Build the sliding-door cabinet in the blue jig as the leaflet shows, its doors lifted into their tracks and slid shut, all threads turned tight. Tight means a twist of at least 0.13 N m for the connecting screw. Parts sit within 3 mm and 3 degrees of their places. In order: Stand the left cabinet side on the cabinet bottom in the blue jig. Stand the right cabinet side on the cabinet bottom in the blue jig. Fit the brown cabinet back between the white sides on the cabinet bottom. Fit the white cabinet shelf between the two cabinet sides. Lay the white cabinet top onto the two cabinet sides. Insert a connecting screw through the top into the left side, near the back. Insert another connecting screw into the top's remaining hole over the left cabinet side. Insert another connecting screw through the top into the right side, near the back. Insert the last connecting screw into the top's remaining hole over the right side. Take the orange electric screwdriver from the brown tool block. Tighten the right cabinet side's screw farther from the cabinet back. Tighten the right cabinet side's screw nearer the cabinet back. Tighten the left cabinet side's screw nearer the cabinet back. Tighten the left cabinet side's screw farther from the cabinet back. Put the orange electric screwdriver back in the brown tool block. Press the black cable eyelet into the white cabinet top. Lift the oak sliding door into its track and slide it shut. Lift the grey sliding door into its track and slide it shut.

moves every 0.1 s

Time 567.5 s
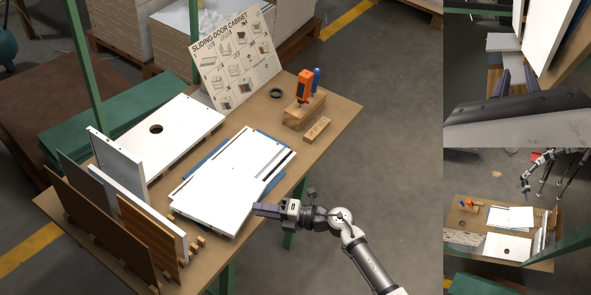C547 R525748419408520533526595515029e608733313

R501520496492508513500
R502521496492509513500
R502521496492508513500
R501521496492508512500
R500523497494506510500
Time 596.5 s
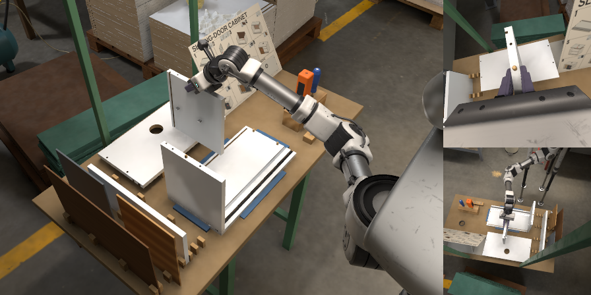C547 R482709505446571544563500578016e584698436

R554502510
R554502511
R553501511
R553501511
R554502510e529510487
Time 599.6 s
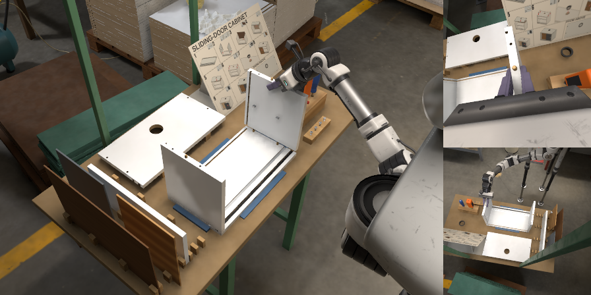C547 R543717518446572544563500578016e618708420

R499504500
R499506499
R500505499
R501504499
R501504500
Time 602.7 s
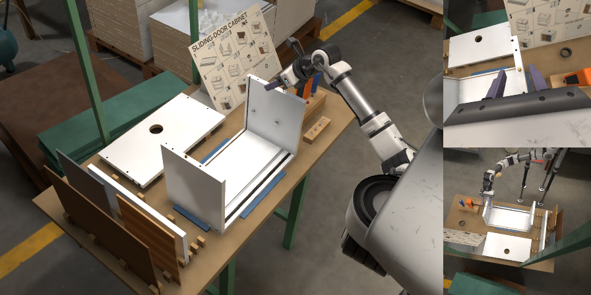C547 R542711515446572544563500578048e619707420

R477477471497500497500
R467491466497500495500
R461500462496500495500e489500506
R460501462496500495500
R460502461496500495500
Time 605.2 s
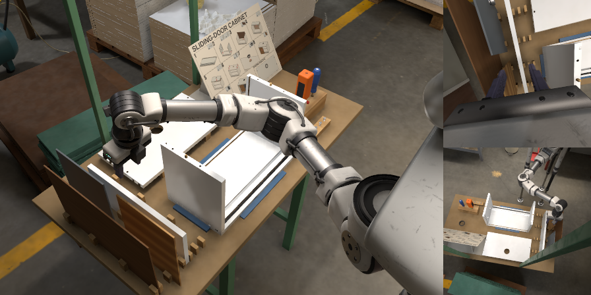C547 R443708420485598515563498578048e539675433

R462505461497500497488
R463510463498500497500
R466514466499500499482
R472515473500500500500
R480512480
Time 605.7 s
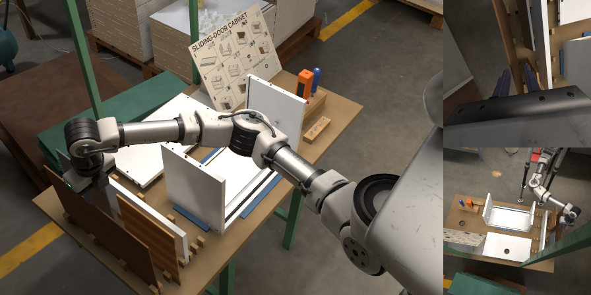C547 R425714403488598513563498578030e519674421

R490507490
hold
R500500500
hold
hold
R498508501501500500494
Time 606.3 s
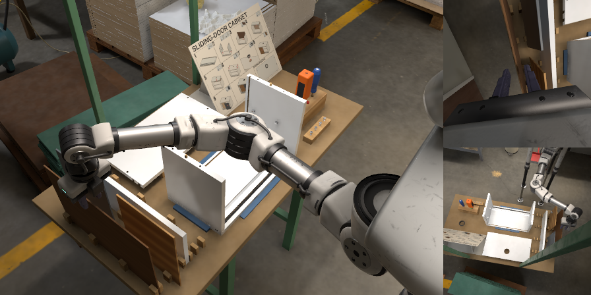C547 R424715401488598513563498578030e517675419

R496517501501500500492
R496523501
R497522501
R498519502
R499516502
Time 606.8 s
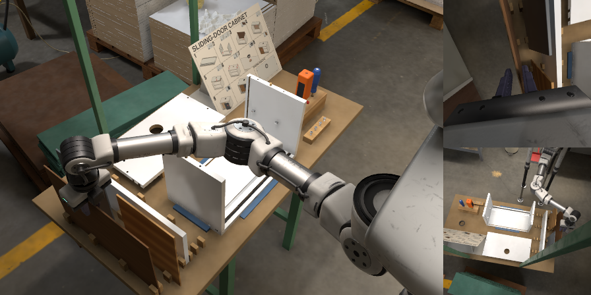C547 R422725402488598513563497578022e516679418

R499510501
hold
R500500500
R500500500501500500478
R500500500
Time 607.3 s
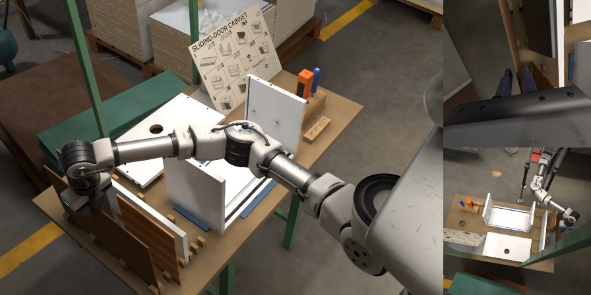C547 R422728402488598514563497578022e516680418

hold
hold
R500500499499500500500
hold
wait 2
R501485498
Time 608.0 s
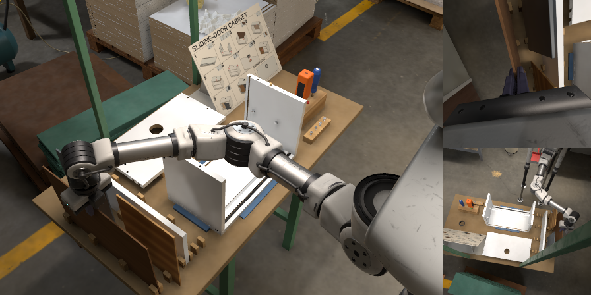C547 R422727403488598514563497578004e516680418

R503469497
R504453496e498480500
R506449495
R508445494e500468500
R510442493e505456501
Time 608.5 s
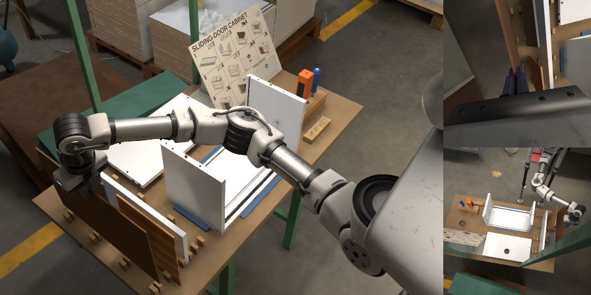C547 R425704400488598513563497578004e516669418

R511441492e507451499
R511442492e508449496
R510442492e508452493
R510443492e506460491
R511443492
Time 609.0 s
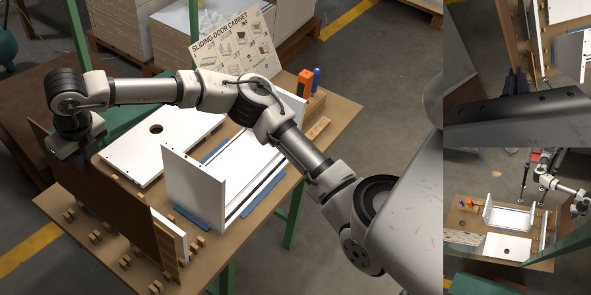C547 R430675396489598514563497577004e519646416

R512445493
R518452503500505503500
R526464514500510505500
R533480527499515506500
R535493533499517507500
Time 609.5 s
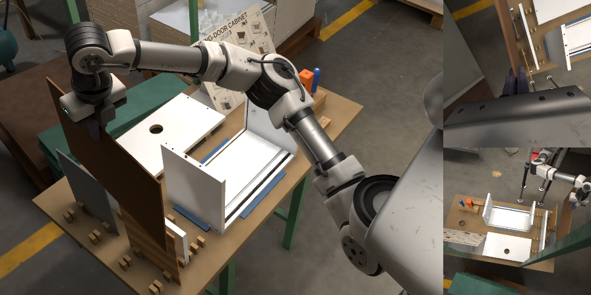C547 R443657401484597515574502567004e529635418

R535499536499519508500
R535500536499519507500
R535499535499518507500e543508522
R535499535499518507500
R536500536499518508500
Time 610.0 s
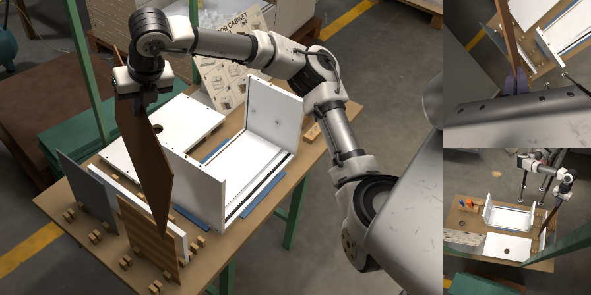C547 R461657419476595521591514539004e552638430

R536499536499519508500
R536499536499519508500
R536499536499518507500
R536500535499518507500e541511507
R536501535499518508500
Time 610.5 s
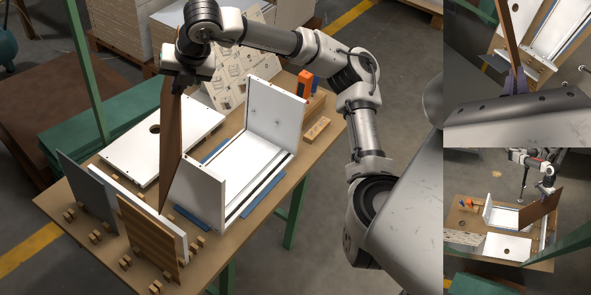C547 R480657437471591529596528507004e575642435

R535502535499519508500
R535503535498519508500
R535504534499518508500
R535507534499518508500
R535508534499518507500
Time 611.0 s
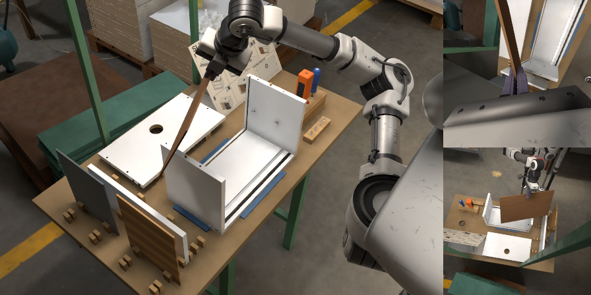C547 R498660455469588537588541475004e595649434

R534509533499518507500
R534510532499519508500e531518495
R534510532499518508500e528520495
R531509529499516507500
R526508524500513506500
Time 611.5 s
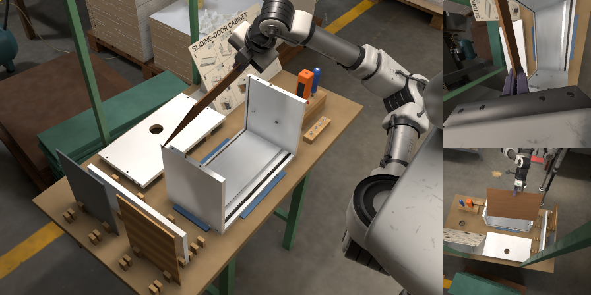C547 R515665470471584545570551450004e610657431

R518511518500508504500
R512512513
R506509507
hold
hold
hold
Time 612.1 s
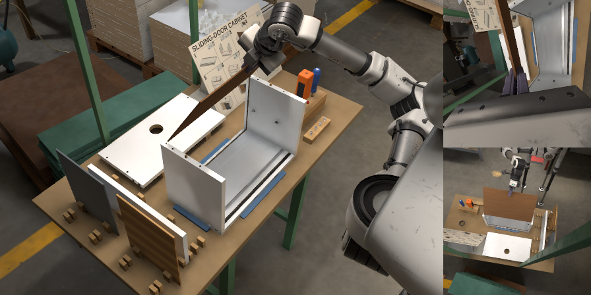C547 R519670475471584546567552447004e615662430

hold
hold
R500498500501500501500
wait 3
R498503499
R497507499501501502500
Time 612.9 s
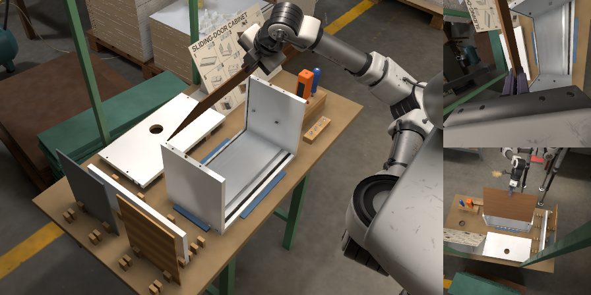C547 R519670475471584547566553447004e615662430

R497508499
R499506499500500501500
R499503497
R499502496
R499502498
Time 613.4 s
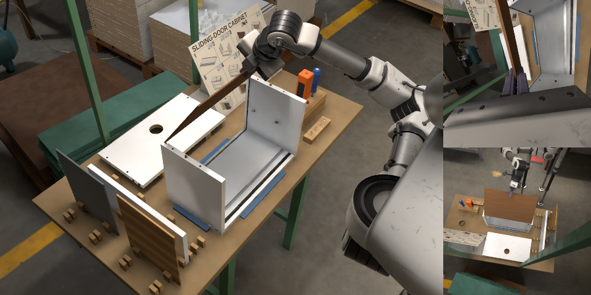C547 R518672474470583547565554447004e615664430

R501502501
R504501504
R504501506
R500500508499500497500
R494498510497501495500
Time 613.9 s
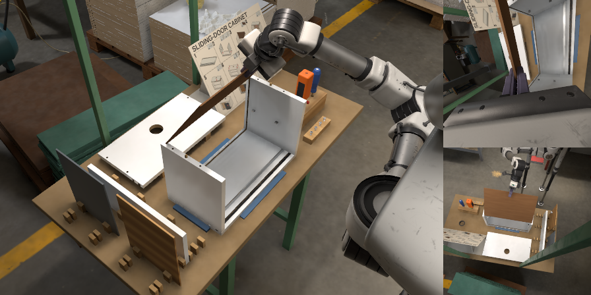C547 R519672475470584546566553447004e615664430

R488495512495501492500
R484494513493501490500
R481494514492500489500
R480495514492500488500e459470505
R477499516491500487500e452468503
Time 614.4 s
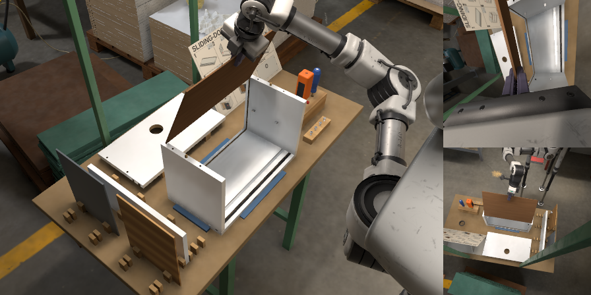C547 R511668481484592535573535441004e598652434

R474502518490500486500e442473502
R471505520490500485500
R471507520490500485500
R476506516492500487500
R484500511496500491500
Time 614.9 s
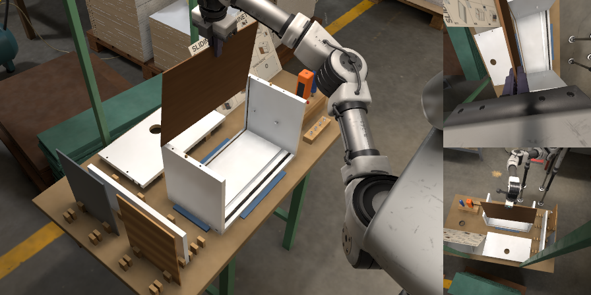C547 R499668490506599515578505437004e566643434

R492499505499500495500
hold
hold
hold
R500491501
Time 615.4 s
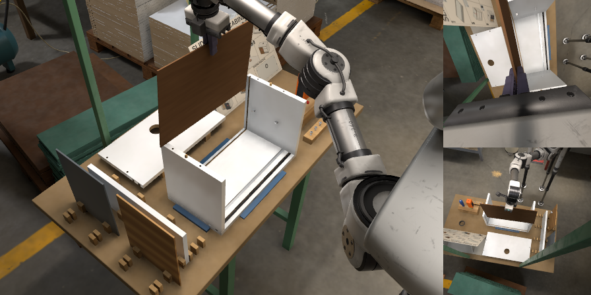C547 R497668492509599513578501437004e559642433

R501483501
R501478499502500500500
R504481496502500502500
R509490493505500505500
R516501489507501508500
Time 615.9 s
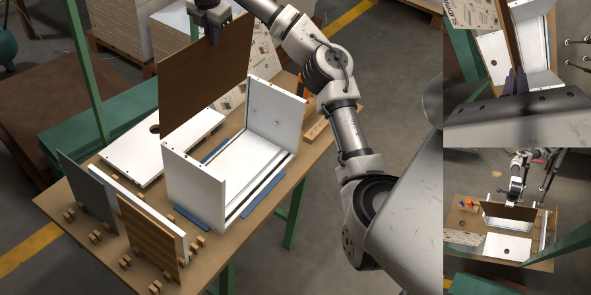C547 R498661491507598518578506437004e562638432

R523508485509501510500
R526509482511501512500
R526509481512500513500
R526509481511500513500
R526509482511501512500
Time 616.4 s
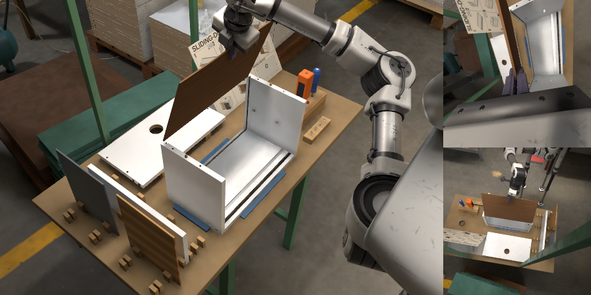C547 R510666482488592538573534441004e597645432

R524509483510501511500e551523491
R519506485508500509500
R514504489506500507500
R507502494
hold
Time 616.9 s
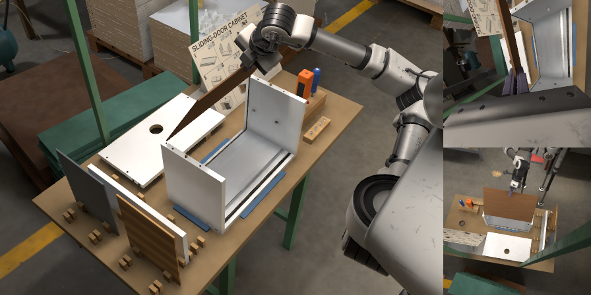C547 R519669475476583550566551446004e615653428

hold
R500499500501500501500
hold
hold
R500498500
hold
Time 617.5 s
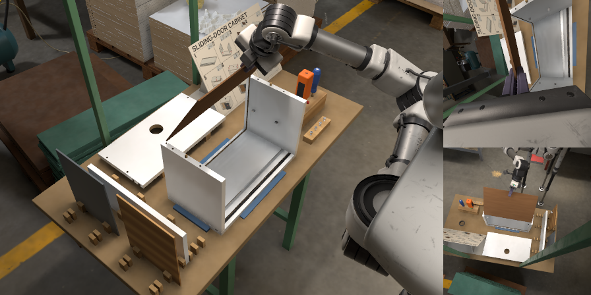C547 R519669475476583550566552446004e615653428

hold
hold
R500504499501500501500
R499508499502500502500
R500509500
R500506500
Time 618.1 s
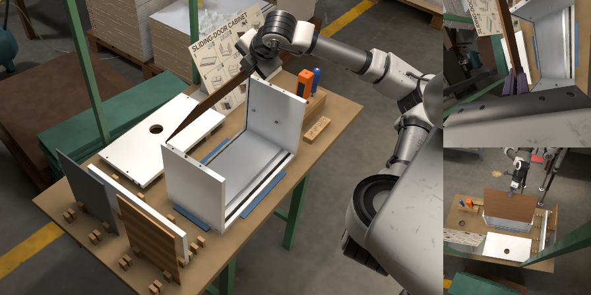C547 R519672475475582551566553447004e616655428

R499504498
R499502496
R499502498
R500502500
R502502502
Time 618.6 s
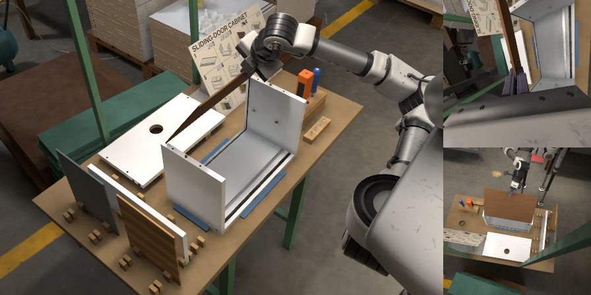C547 R519673475474582551565554447004e617656428

R503501504
R499499506499500497500
R494497508497500495500
R488495510495500492500
R484493512493500490500
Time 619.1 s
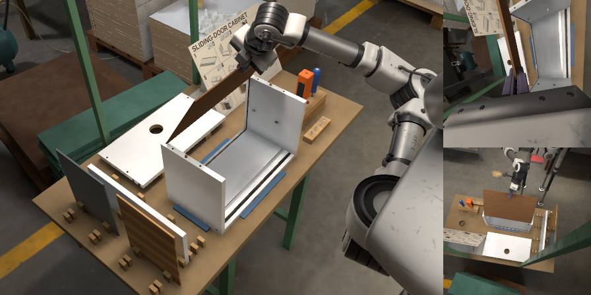C547 R516671478481586546569545444004e612652429

R482492513492500489500
R481493513492500489500
R478497515491500488500
R474499518490500487500
R472502520489500486500
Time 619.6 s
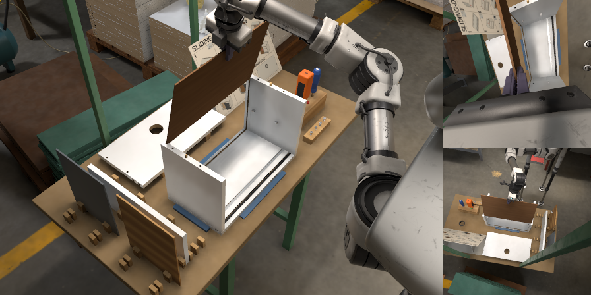C547 R505667486500595531576520438004e587643434

R472504520490500486500
R478504516492500489500
R484500511494500492500
R492497505
hold
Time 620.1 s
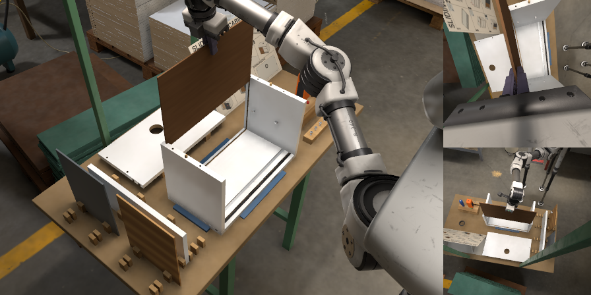C547 R497668492515597520578500437004e559640433

hold
R500512501
R499526501500500500500
R499538502
R499541501499500500500
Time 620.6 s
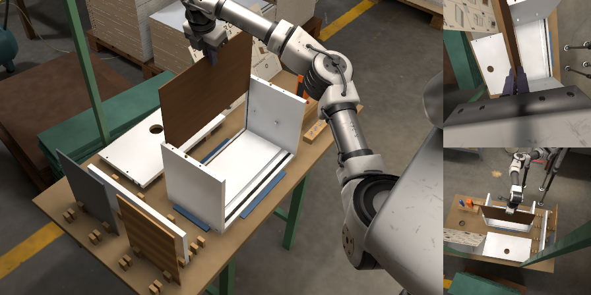C547 R497680493516597519578500437004e562645435

R500543501499500500500
R500543501
R500542501
R499543501500500499500
R499543501
